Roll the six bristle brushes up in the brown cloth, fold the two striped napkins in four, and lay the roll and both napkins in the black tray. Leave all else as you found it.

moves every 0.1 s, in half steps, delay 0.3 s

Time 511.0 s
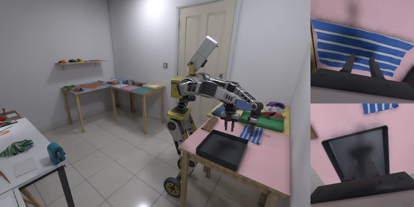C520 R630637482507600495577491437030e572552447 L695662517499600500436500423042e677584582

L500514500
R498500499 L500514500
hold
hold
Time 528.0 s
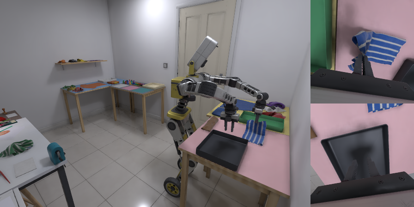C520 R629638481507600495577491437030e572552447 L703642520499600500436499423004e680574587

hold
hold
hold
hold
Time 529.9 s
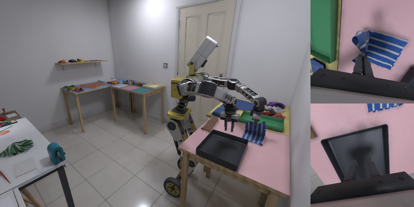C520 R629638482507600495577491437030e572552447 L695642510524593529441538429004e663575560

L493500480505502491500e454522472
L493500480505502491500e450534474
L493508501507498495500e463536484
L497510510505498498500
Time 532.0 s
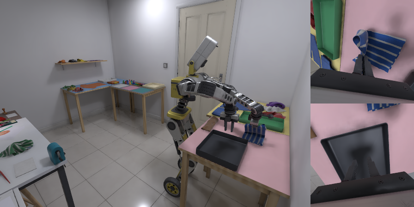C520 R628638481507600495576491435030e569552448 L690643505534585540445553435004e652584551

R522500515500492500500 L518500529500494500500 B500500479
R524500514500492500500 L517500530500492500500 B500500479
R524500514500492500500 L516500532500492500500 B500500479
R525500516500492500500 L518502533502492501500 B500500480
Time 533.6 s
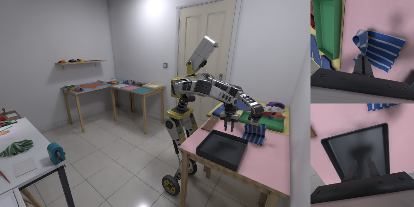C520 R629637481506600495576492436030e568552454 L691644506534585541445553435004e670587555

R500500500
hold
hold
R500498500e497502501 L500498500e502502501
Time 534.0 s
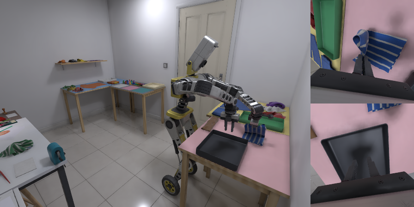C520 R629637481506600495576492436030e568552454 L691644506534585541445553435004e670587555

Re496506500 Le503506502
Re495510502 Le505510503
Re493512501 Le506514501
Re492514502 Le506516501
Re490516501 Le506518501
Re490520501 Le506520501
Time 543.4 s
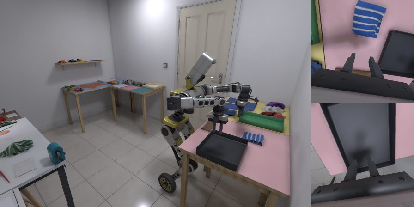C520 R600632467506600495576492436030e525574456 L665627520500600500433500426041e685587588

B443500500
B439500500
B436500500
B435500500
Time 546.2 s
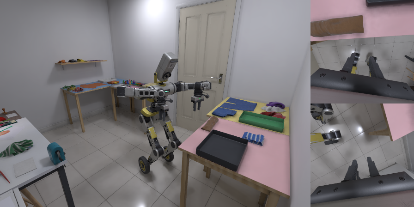C520 R509631516505600493555492417030e432574527 L586626548500600500414500448041e626587603

R499500502 B500500431
B500500428
B500500425
B500500423
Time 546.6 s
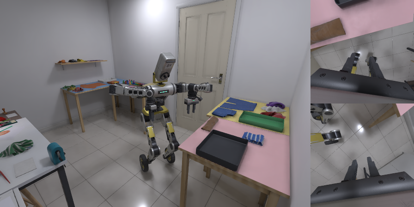C520 R487631518503600492537492407030e413574545 L569626534500600500406500466041e618587580

B500500422
B500500420
B500500418
R498500499 B500500417
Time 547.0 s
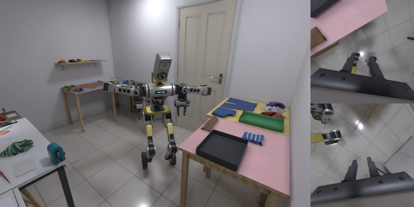C520 R462631526501600492515492401030e397574570 L546626523500600500401500489041e604587556

B500500416
B500500415
B500500415
L499500502 B500500416
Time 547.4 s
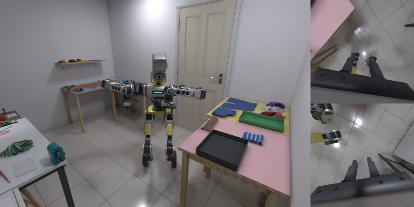C520 R438631542499600492489492401030e386574601 L518626517500600500401500515041e583587534

B500500416
B500500416
B500500417
B500500419
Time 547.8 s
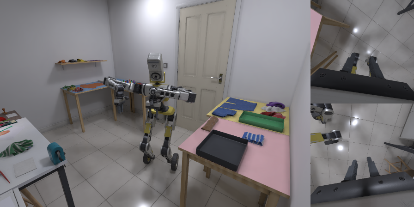C520 R418631563497600492464492407030e383574634 L489626519500600500408500540041e556587518

B500500421
B500500422
B500500424
B500500426
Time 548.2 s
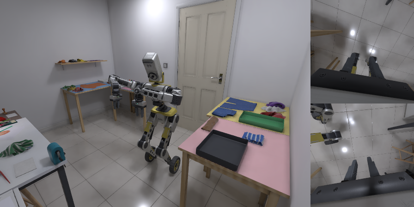C520 R405631589495600493441492419030e389574665 L463626527500600500421500562041e527587510

B500500429
B500500432
B500500435
B500500438
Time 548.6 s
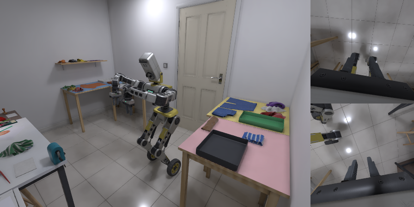C520 R399631614494600495424492435030e401574692 L441626541500600500438500578041e500587509

B500500442
R501500498 B500500445
B500500449
L501500498 B500500454
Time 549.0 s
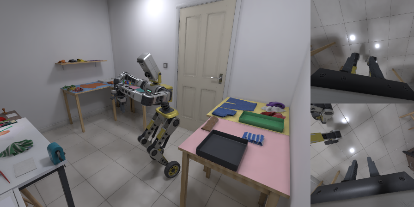C520 R399631636493600496413492452030e416574712 L425626556500600500455500589041e477587513

B500500458
B500500462
B500500467
B500500472
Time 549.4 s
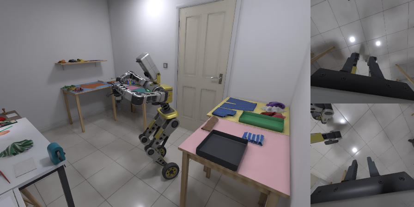C520 R401631653492600497407492465030e429574724 L415626570500600500469500595041e461587519

B500500476
B500500481
B500500486
R499500497 L499500497 B500500491
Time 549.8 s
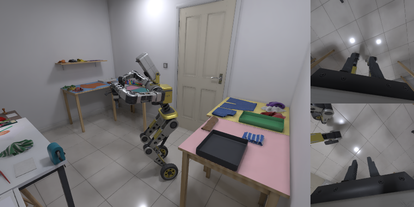C520 R404631663492600498404492475030e438574731 L410626579500600500478500598041e452587524

hold
B502500500
B508500503
B514500504
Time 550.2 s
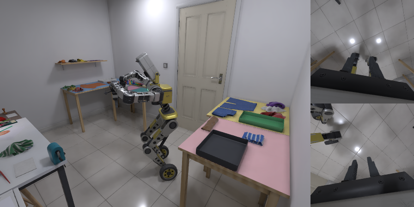C520 R406631667492600498403492478030e441574733 L408626583500600500482500598041e449587525

B521500506
B527500507
B533500509
B538500511
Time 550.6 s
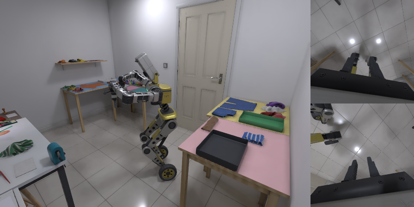C520 R401631665492600498403492478030e434574731 L405626581500600500481500598041e444587523

B543501513
B548501514
B553501515
B557501516
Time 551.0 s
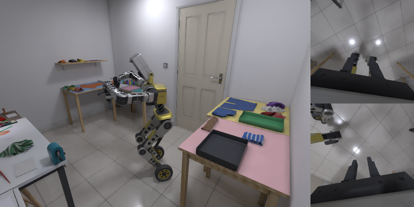C520 R385631659492600498404492475030e415574725 L391626575500600500478500598041e432587518

B560501517
B563501518
B566501519
B569501520
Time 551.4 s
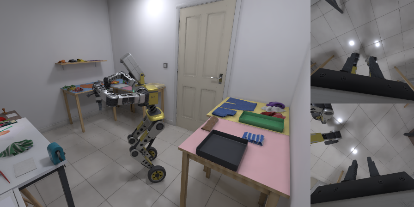C520 R360631648492600497405492470030e386574715 L370626564500600500473500596041e413587509

B570501520
B571501520
B571502521
B571502521
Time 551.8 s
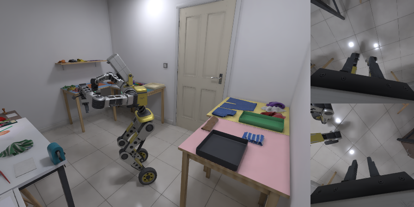C520 R330631633492600497407492464030e351574701 L345626550500600500468500595041e390587497

B571501520
R500500500 L502500501 B570501520
B568501520
B565501519
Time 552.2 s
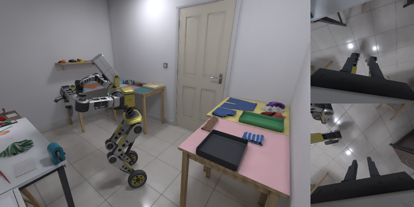C520 R299631614493600497409492458030e315574684 L319626533500600500462500592041e368587483

L500500500 B562501518
B559501517
B555501516
B551501514
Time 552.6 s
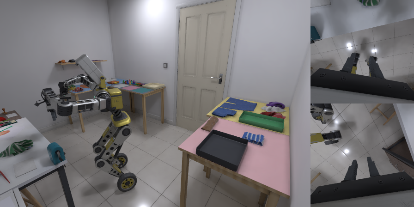C520 R271631596493600496412492453030e283574667 L296626516500600500456500590041e348587469

B546501513
B541500512
B536500510
B530500509
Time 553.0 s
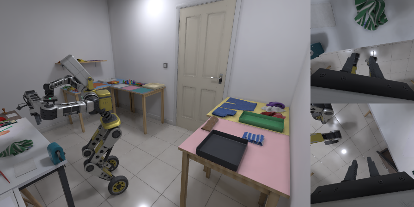C520 R249631579493600496414492449030e259574651 L278627500500600500452500588041e333587457

B524500507
B518500505
B512500503
B506500502
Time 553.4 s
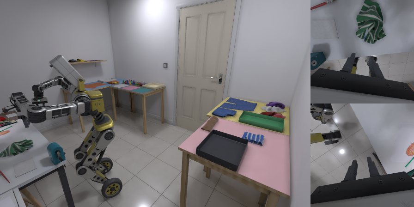C520 R236632568493600496416492446030e245574642 L267627490500600500449500586041e324587449

hold
hold
hold
hold
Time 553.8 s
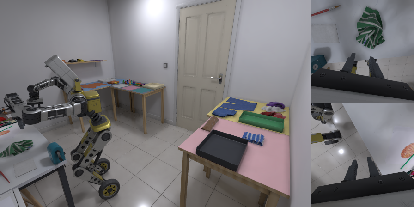C520 R232631565493600496416492446030e242574639 L264627488500600500449500586041e322587448

L498516499500514500497
L498530499500530500496
L498536499500536500500
L498536499500536500500
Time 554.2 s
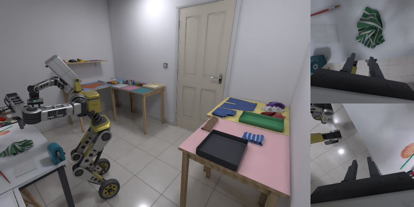C520 R232631565493600496416492446030e242574640 L264627488500600500450500586041e322588448

L498536499500534500500
L498536499500534500500
L498536499500536500500
L499536497500536500496
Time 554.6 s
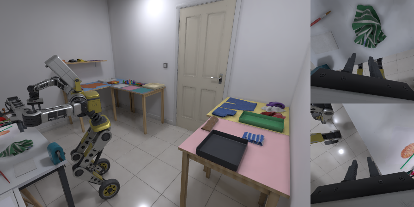C520 R232631565493600495416492446030e242574640 L263635487500600500475500597037e322592447

L499536497500534500500
L498534499500534500497
L498536499500534500500
L498536499500534500500
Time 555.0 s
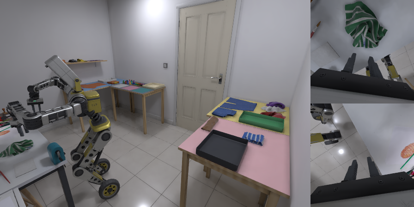C520 R232631565493600495416492446030e242574640 L263643487500600500502500600033e322597447

L498536499500534500500e500508500
L497534498500534500497
L497534498500534500500
L498532499500532500500
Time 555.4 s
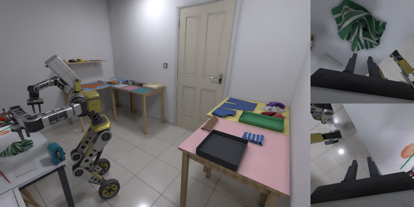C520 R232631565493600496416492446030e242574640 L263651487500600500528500596032e322600447

L500520500500520500500
L500506500
hold
hold
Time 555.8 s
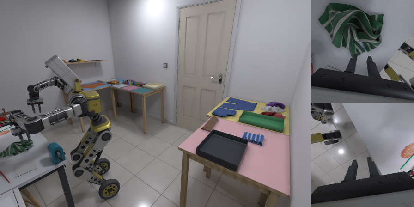C520 R232631565493600495416492446030e242574640 L262658486501600500550500586029e322603447

L501518498499504502500
L501534498499510502500
L501538498497512501500
L498532499497510501500
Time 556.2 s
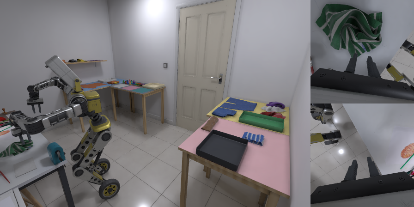C520 R232631565493600495416492446030e242574639 L262660486500600500552500585029e322604447

L500528500499506502500
L500524500
L500518500
L500516500
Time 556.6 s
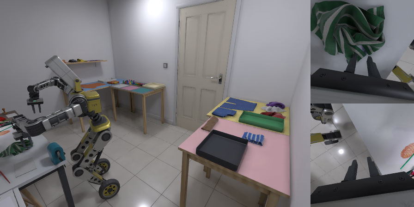C520 R232631565493600496416492446030e242574639 L262667486499600498558502581029e323607447

L500514500
L500512500
hold
hold
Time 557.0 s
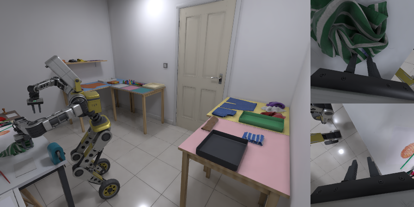C520 R232631565493600496416492446030e242574639 L262671486499600498558502581029e323609447

L502508501498500499494
L502506501497500501490
L502506501
L502506501497500501496
hold
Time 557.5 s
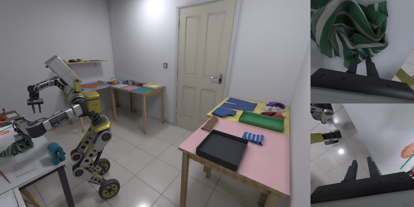C520 R232631565493600495416492446030e242574640 L262671486498600498559503581019e323609447

L502506501497500501496
hold
L502506501497500501497
L503506502
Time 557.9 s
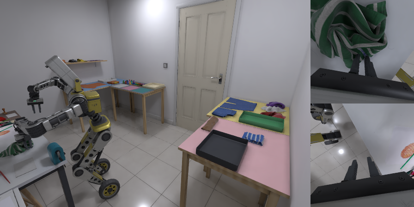C520 R232631565493600495416492446030e242574640 L263671487498600497559504581011e323609447

L503506502497500501497
hold
hold
L503504502
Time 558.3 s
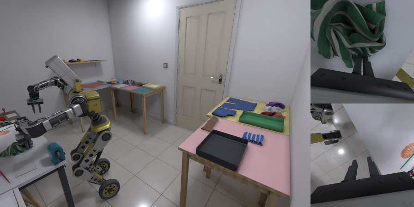C520 R232631565493600495416492446030e242574640 L263671487496600495559506581000e323609447

L503504502498498499500
hold
L502504501500500500500
hold
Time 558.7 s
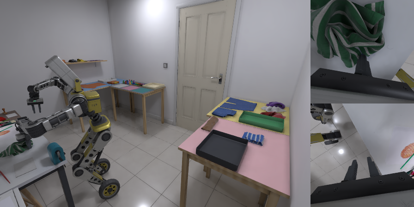C520 R232631565493600495416492446030e242574639 L263671487496600495558506581000e323609447

hold
L501498498
L503490499
L500482500
L500476500
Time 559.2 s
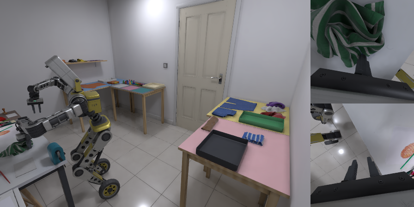C520 R232631565493600495416492446030e242574639 L263671488496600495558506581000e323609447

L500474500
L500472500
L500468500499504502500
L499464502498508503500e502474497
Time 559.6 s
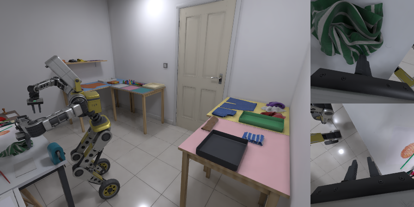C520 R232631565493600496416492446030e242574639 L263667487496600495558506581000e323607447

L499458502497510505500
L500454504497510505500
L501452507498508503500
L501446507498508503500
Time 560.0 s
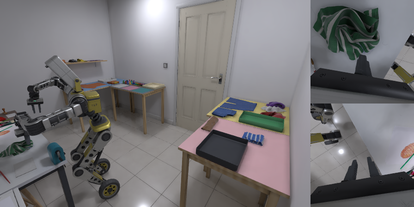C520 R232631565493600496417492446030e242574639 L263659488494600494561508579000e323602446

L501440507498510503500
L501442507500508504500
L502466505499506502500
hold
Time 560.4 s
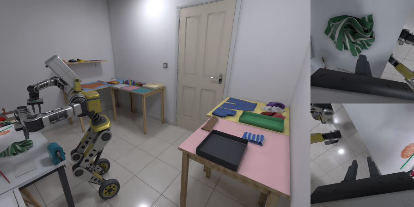C520 R232631565493600496416492446030e242574639 L263648489490599493566512574000e323596446

L500500500500500500500
hold
L500502500500502500507
L497510501501512498500
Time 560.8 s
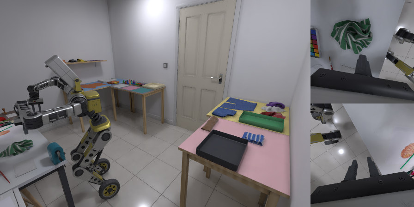C520 R232631565493600496416492446030e242574640 L264641490489599493569513571000e323594446

L496516503500524496509
L498518503500530496500
L498518503499530497511
L496520503499530497500
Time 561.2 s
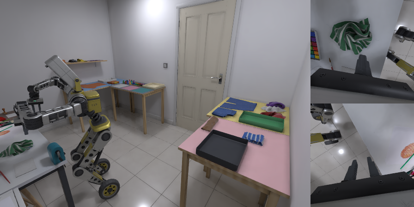C520 R232631565493600496416492446030e242574640 L263643490489599494575512565000e323595446

L498520503500530496503
L498518503500530496500
L498518503500530496504
L497518501500530496500e496504503
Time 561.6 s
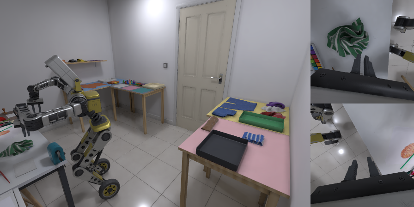C520 R232631565493600495416492446030e242574640 L263647491491600496589510545014e322598446

L497518501500530496503e496504503
L498520503500530496500e496506503
L498520503500530496504e496508503
L498518503499528497500e496508503
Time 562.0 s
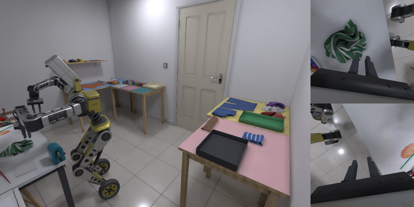C520 R232631565493600496417492446030e242573639 L262651491494600498597506523021e321599447

L498518503500528496503e493506505
L499518502500530496500
L497518501500530496504
L497518501500530496500
